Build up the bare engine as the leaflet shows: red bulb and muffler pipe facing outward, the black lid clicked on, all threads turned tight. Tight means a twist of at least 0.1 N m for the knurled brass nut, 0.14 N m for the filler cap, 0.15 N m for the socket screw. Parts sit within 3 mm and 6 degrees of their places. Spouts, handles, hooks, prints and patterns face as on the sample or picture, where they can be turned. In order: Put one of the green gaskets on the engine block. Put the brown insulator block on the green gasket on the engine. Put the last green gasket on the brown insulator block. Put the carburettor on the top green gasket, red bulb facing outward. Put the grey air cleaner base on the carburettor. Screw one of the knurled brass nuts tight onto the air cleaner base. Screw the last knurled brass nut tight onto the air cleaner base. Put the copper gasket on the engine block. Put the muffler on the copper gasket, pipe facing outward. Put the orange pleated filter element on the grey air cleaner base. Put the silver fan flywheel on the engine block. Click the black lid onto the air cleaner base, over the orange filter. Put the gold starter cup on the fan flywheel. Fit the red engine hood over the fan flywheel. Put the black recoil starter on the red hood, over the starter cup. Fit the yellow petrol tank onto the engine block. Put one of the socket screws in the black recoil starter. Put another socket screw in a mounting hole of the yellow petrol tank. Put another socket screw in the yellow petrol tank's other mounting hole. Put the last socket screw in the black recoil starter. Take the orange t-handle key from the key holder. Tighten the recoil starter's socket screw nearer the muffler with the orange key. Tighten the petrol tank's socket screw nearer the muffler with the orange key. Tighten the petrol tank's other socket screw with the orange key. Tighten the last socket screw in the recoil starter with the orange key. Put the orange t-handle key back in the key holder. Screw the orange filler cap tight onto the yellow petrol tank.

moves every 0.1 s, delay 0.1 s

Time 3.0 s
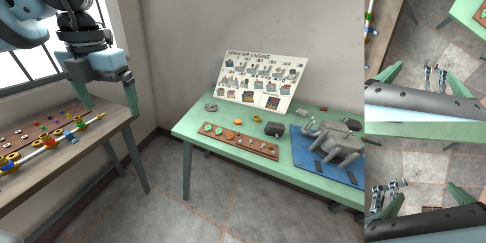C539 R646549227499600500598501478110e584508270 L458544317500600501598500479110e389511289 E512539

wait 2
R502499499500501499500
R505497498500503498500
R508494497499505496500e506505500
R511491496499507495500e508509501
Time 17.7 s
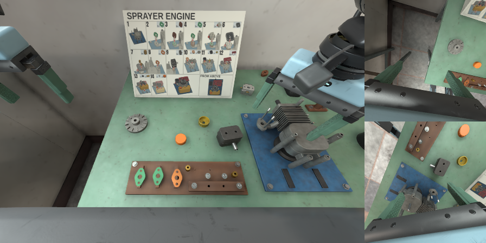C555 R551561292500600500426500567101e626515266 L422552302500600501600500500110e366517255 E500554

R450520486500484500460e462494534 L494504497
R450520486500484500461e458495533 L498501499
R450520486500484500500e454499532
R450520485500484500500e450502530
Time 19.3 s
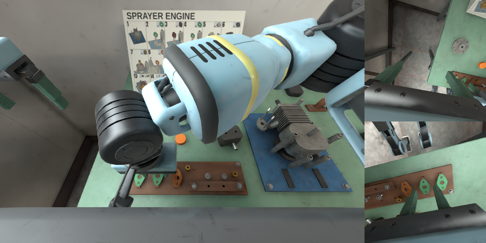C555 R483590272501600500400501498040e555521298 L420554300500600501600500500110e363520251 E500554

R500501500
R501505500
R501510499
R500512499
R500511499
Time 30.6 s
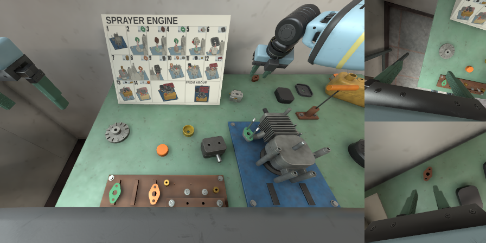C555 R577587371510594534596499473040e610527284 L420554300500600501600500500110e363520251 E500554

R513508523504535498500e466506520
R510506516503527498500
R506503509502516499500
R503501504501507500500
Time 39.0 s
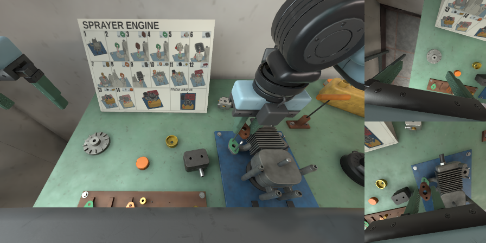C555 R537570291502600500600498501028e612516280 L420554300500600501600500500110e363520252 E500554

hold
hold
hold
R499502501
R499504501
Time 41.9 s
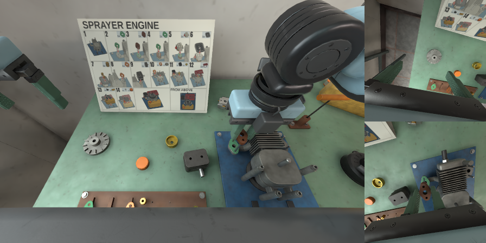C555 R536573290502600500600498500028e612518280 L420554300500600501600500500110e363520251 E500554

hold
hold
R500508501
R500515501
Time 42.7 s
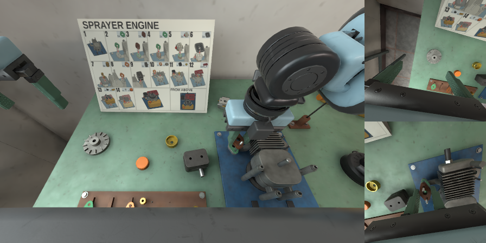C555 R536581290502600500600498500028e612522281 L420554300500600501600500500110e363520251 E500554

R500513500
R500508500500499500510
R500503500500499500507
hold
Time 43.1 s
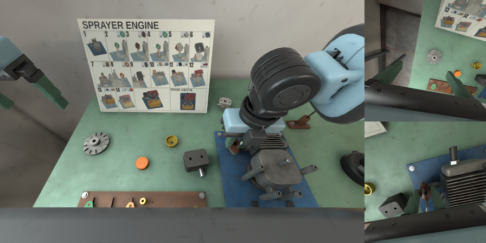C555 R536587290501600500600499501034e613525282 L420554300500600501600500500110e363520251 E500554

hold
hold
hold
R500489500
R500477500
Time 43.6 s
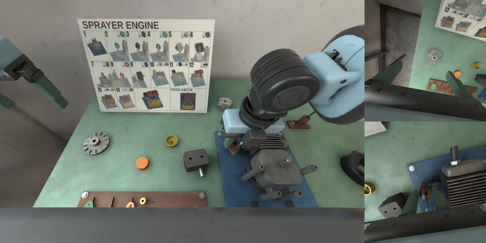C555 R536586290501600499600499502035e613525282 L420554300500600501600500500110e363519251 E500554

R504465499e504479492
R511460497
R525470495
R540486493
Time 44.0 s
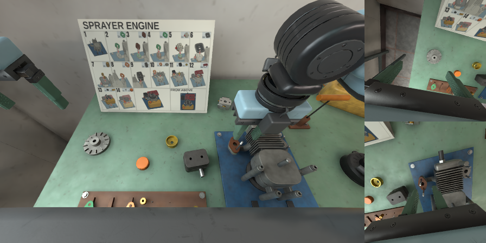C555 R540572290501600500600499502035e615518278 L420554300500600501600500500110e363520251 E500554

R548497492
R549501491
R549503491
R549504491
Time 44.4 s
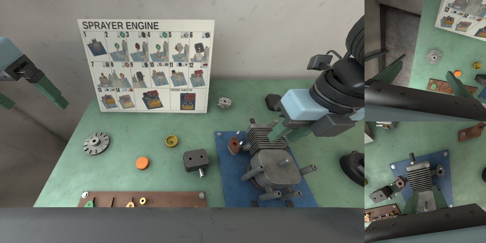C555 R560570286500600500600500502035e630522262 L420554300500600501600500500110e363520251 E500554

R547511491
R545518492
R543523493
R540525493
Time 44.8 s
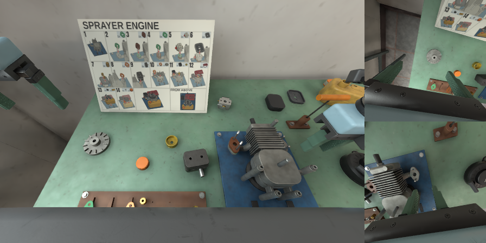C555 R580576283500600499600500502035e642531241 L420554300500600501600500500110e363520251 E500554

R529520495
R518512497
R508505499
hold
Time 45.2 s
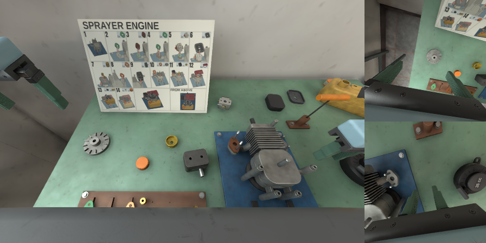C555 R591583281500600499600500502035e645536227 L420554300500600501600500500110e363520251 E500554

hold
B499500500
B492497500
B479493500
B465489500
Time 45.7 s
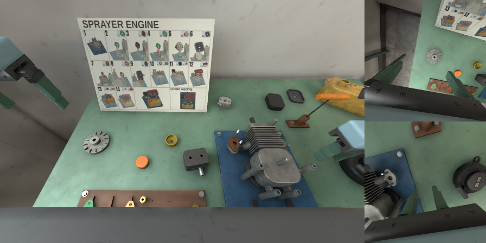C555 R591583280501600499600499502035e645536226 L420554300500600500600500500110e363519251 E500554

B454485499
B447483499
B446482499
B450483500
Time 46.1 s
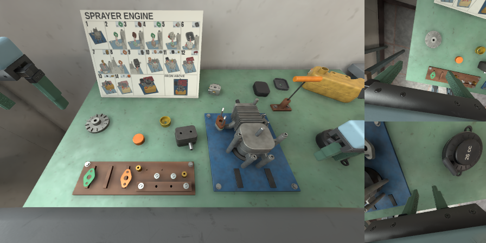C555 R591583281501600499600499502035e644536229 L420554300500600501600500500110e362520255 E500554

B459486500
B470491500
B485496500
hold
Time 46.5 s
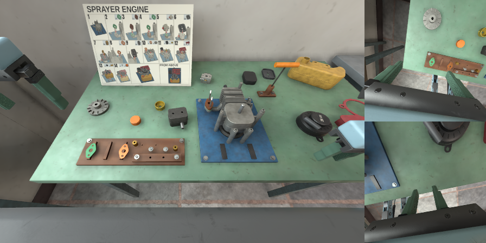C554 R591583281500600500600500502035e645536228 L420554300500600501600500500110e362520253 E500554

hold
hold
hold
hold
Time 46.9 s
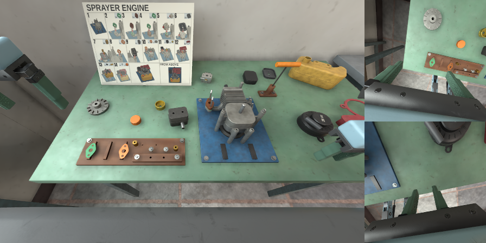C555 R591583281501600499600499502035e645536226 L420554300500600501600500500110e363520251 E500554

hold
hold
R499491501 L503509498
R498480503 L506519495
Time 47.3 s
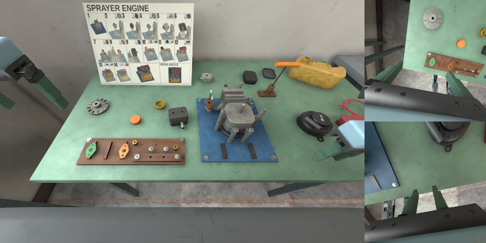C555 R591583281501600499600499502035e645536226 L420554300500600501600500500110e363520251 E500554

R493472511 L509530492
R487468519500499500500 L512538491
R484467524 L513542490
R483468526 L513542490500500500460e500509503
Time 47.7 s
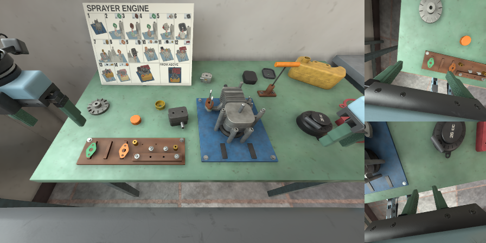C555 R587570287501600500600499503035e644533234 L424568297500600501600500500110e362524252 E500554

R483469526500499500500 L513541489500500500460
R484470525e484480532 L513539490500500500460
R487478519e487484523 L510529493500500499460
R492486511 L506517495500500499460
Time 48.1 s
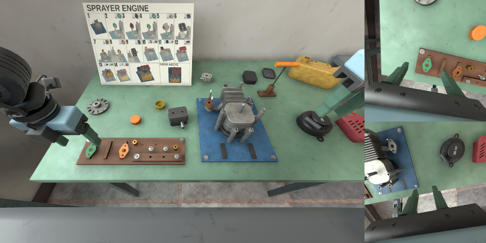C555 R580557298501600499600499503035e638526250 L430586292500600500600500500075e363528254 E500554

R497494505 L503508497500500500472
hold
hold
hold
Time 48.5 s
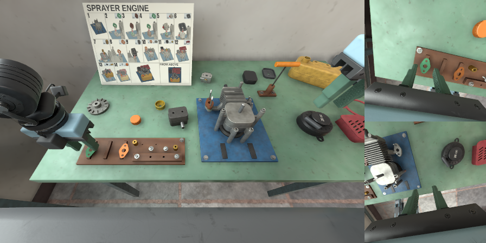C555 R579554300501600500600499503035e636523253 L431589292500600501600500500040e363530255 E500554

hold
hold
L500499501
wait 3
L499508500
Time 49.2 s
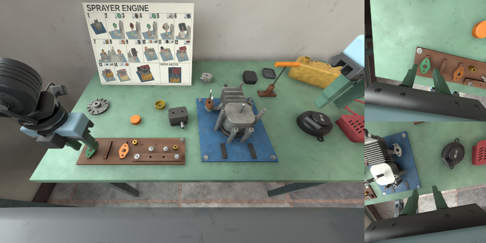C555 R579554300501600500600499503035e636523253 L431589292500600501600500500040e363530255 E500554

L499514500500501500500
L500513500
L500508500
hold
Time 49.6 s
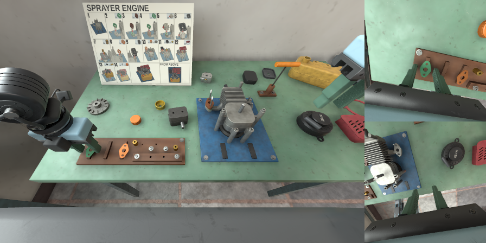C555 R579554300501600500600499503035e636523253 L431593292500600500600500499040e363531255 E500554

hold
L500500500500500500497
hold
L500500500500500500497
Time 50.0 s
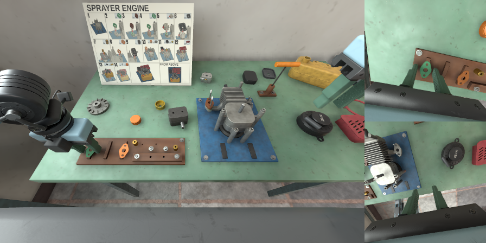C555 R579554300501600500600499503035e636523253 L431594292500600501600500499037e363532255 E500554

L500500500500500500497
L500500500500500500497
L500500500500500500497
L500500500500500500497
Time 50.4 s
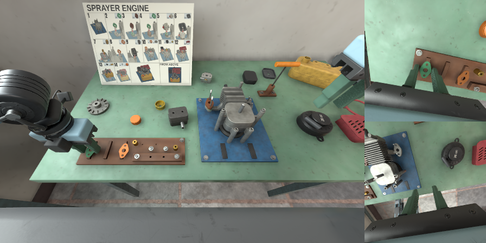C555 R579554300501600500600499503035e636523253 L431594292500600501600500499031e363532255 E500554

L500500500500500500497
L500500500500500500497
hold
hold
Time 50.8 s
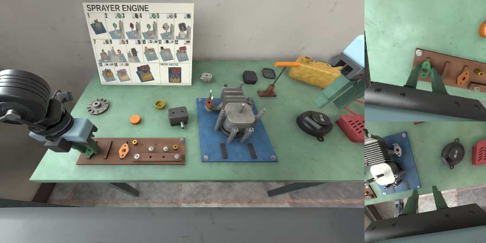C555 R579554300501600500600499503035e636523253 L431594292500600501600500499029e363532255 E500554

hold
L500495500
L500489500
L500488500
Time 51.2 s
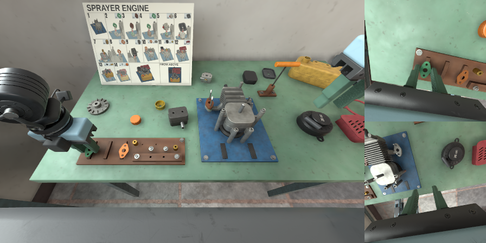C555 R579554300501600500600499503035e636523253 L431592292500600501600500499029e363532255 E500554

L500491500
hold
L500499500
hold
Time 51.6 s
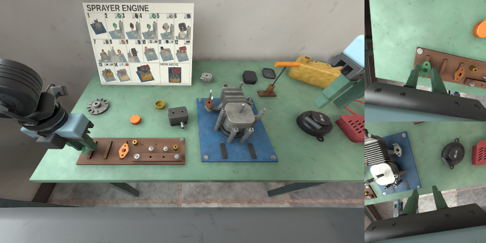C555 R579554300501600500600499503035e636523253 L431589292500600501600500499029e363530255 E500554

hold
B505500500
B517500500
B532500500
B545500500
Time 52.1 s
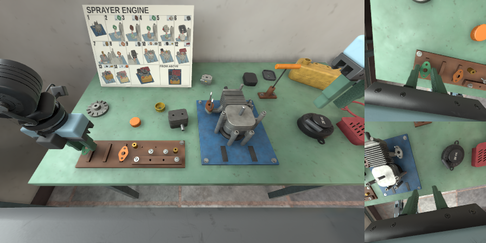C554 R579554300501600500600499503035e636524253 L431589292500600501600500499029e363531254 E500554

B551500500
B549500500
B541500500
B527500500
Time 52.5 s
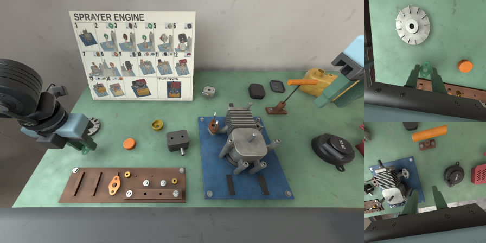C555 R579555300501600499600499503035e636523250 L431589292500600500600500499029e363530252 E500554

hold
hold
hold
hold
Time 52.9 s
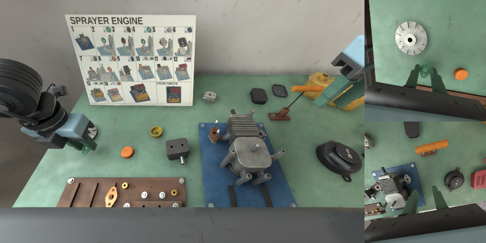C554 R579554300501600500600499503035e636523254 L431589292500600501600500499029e363530256 E500554

hold
hold
hold
hold
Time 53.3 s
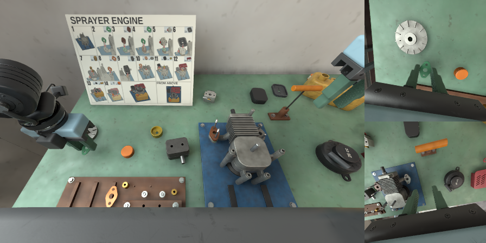C555 R579554300501600500600499503035e636523253 L431589292500600501600500499029e363530255 E500554

hold
L500498500
L503490500
L508481501
